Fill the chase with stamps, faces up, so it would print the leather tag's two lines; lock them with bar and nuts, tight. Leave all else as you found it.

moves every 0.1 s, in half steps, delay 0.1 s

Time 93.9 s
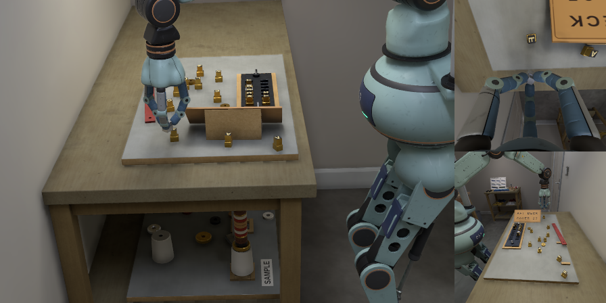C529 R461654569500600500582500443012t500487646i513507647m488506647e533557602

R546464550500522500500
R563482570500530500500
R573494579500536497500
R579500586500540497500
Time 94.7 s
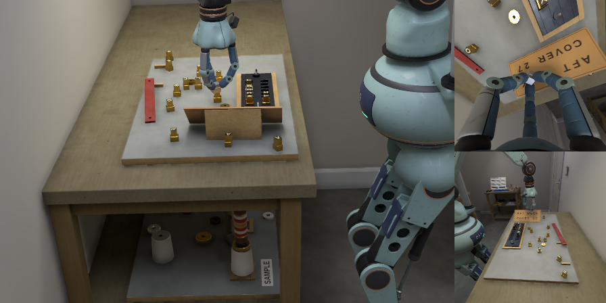C529 R492648603499600499543500410012t500487646i513507647m488506647e556528621

R578500588502538499500
R577504587502538499500
R577508584502538499500m508498496
R566518573502534499500
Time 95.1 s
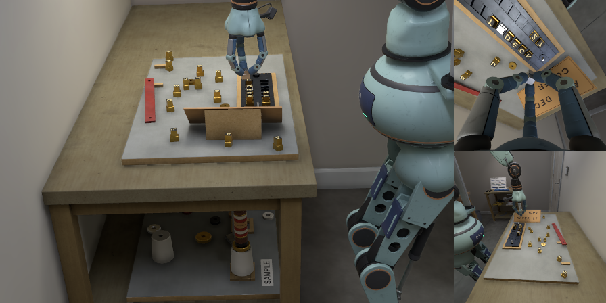C529 R510648621499600500515500401012t500487646i513507647m488506647e567520629

R554532559502528499500
R533548537500518497500
R517556520500508497500
R506556508
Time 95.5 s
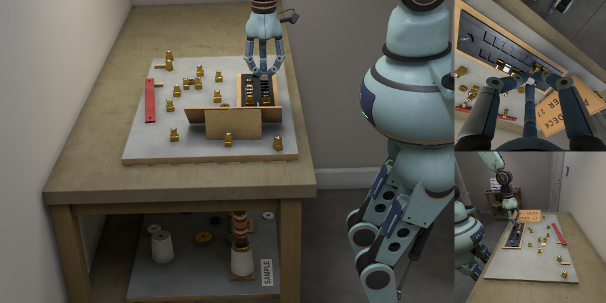C529 R518656630500600499501499400012t500487646i513507647m488506646e567520632

R501550502
R500536500501500502500
R500520500
R500508500
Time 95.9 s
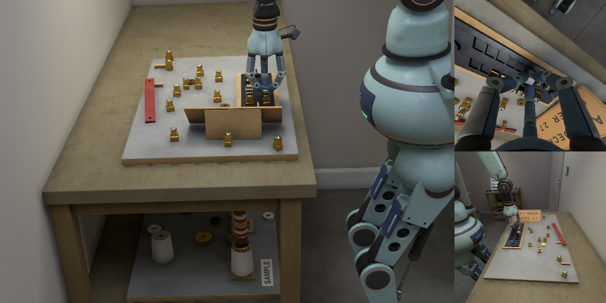C529 R518666630500600500500500400012t500487646i513507647m488506646e558525632

hold
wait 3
Rt500503499i491498496
hold
hold
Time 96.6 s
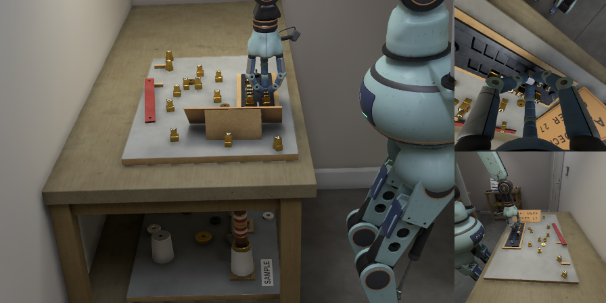C529 R518666630500600500500500400012t500487646i513507647m488506647e557526632

R500502500494504499500
R500504503489508499500
R500504503490506500500
Ri491497496m509499497
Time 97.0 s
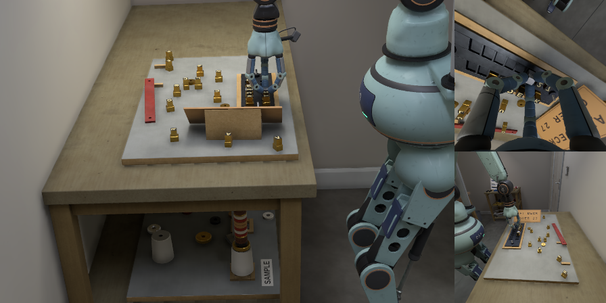C529 R518667630500600496497496400012t500487646i513507647m488506647e557526633

hold
hold
hold
R500502500m509498496
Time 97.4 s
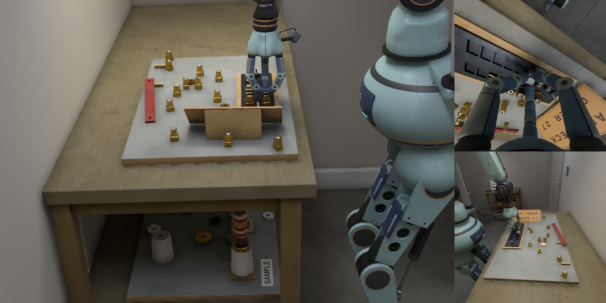C529 R518667630499600494496494400012t500487646i513507647m488507647e557526634

R500506500
R500508500
R500508500
hold
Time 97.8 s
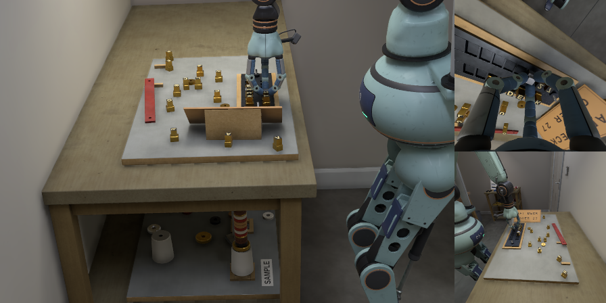C529 R518668630500600494496494400012t500487646i513507647m488507647e555527634

R500504500t500502499
hold
hold
hold
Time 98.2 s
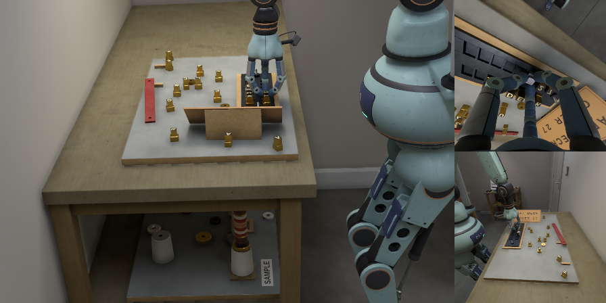C529 R518669630500600494496494400012t500487646i513507647m488507647e555527634

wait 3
R500498500t500501499i495499498m505499498
R500496500t500501500i499500500m501500500
R500494500t500498500i502501500m498501500
R500494500t500496500i504502500m496502500
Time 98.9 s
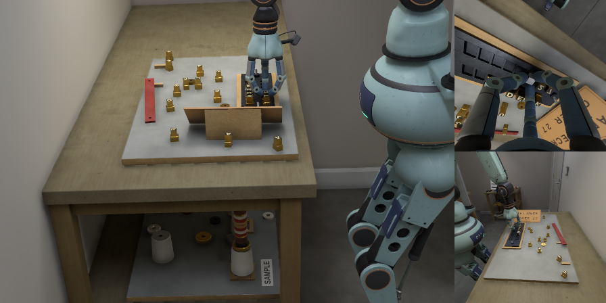C529 R518668630500600494496494400013t500487646i514508647m487507647e556527634

R500496500t500496500
hold
Rt500498500i500501500m498501500
hold
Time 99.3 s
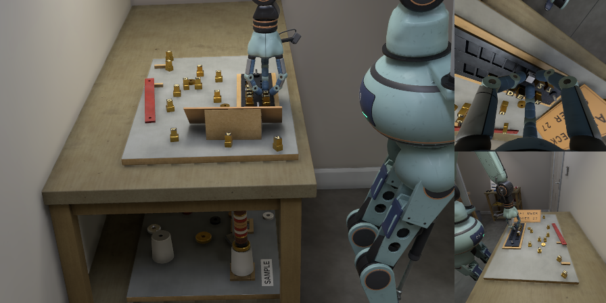C529 R518667630499600494496494400021t500482646i517510647m483509647e556526634

Rm500501499
R500494500
R500488500
R500482500
R500476500500502500500
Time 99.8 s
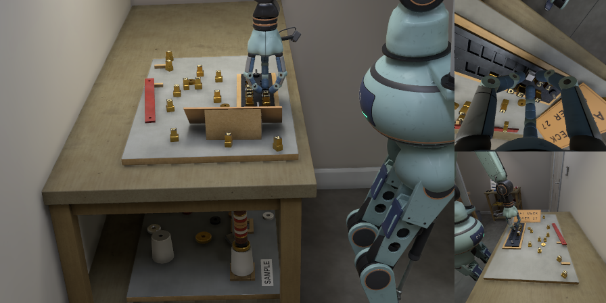C529 R518665631500600494496494400021t500482646i517510647m484510646e558525634

R495478507500508500500
R490486513502518499500t500496500i502501499m497501500
R476492528500538497500
R465496542500558497500i502501500
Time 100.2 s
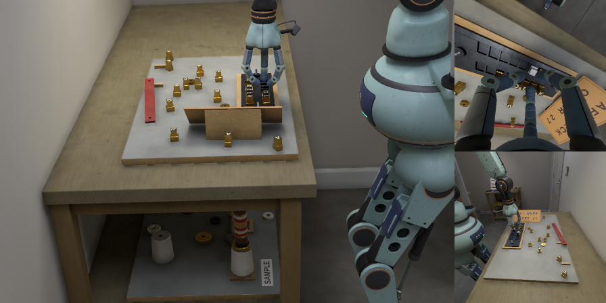C529 R516662634500600495481495402025t500479646i517510646m482510646e560524635

R452500555499576496500
R447502565499588496500
R442502568502594496500
R444500567502594496500
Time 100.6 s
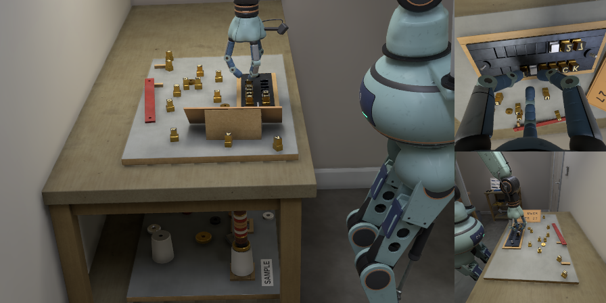C529 R505662647500600495427497432028t500478646i519511647m481511646e554528641

R444500567500594497500
R442500568500596497500
R442500568500594497500
R442500568502594496500
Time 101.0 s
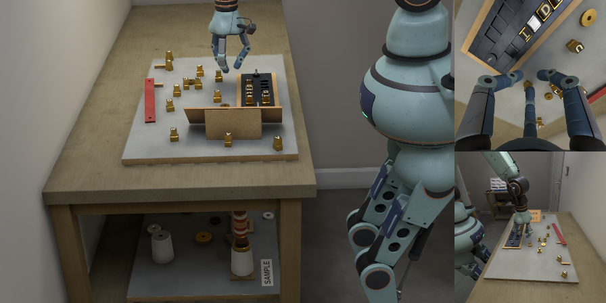C529 R494662660500600496401499488028t500478646i519511647m481511646e549532646

R444500567502594496500
R444500567502596499500
R445500566502594499500
R444500567502594499500
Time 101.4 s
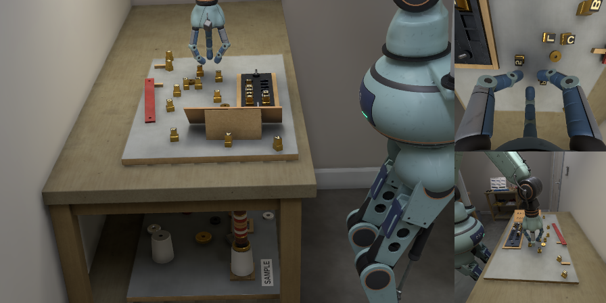C529 R480662676500600497422502562028t500478646i519511647m481511646e541542655

R442500568502596499500
R443500566502596499500
R443500566501594502500
R444500567501596502500
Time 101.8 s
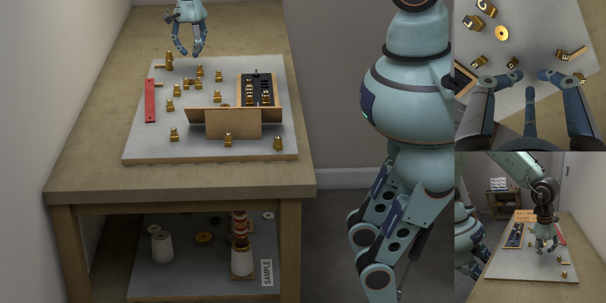C529 R467662691500600498482502598028t500478646i519511647m481511646e535553662

R444500567502596499500
R446502563502590499500
R450504559501582502500
R458504550501570502500
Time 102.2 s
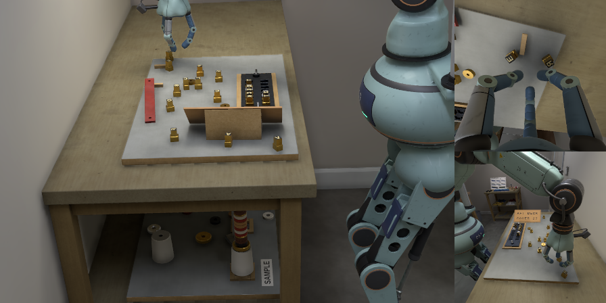C529 R456662705501600499547501588028t500478646i519511647m481511646e529569669

R473506533501548502500
R484508518501528502500
R491504508
R497504503
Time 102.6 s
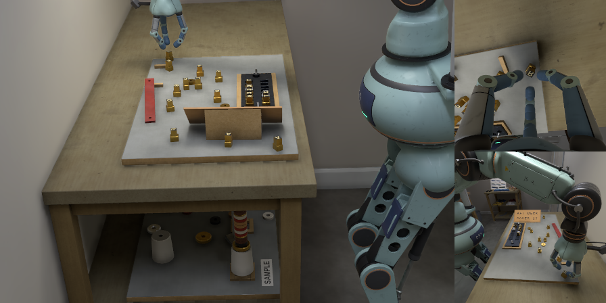C529 R452663710500600499567500574028t500478646i519511647m481511646e526577672

hold
hold
hold
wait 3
R499504498
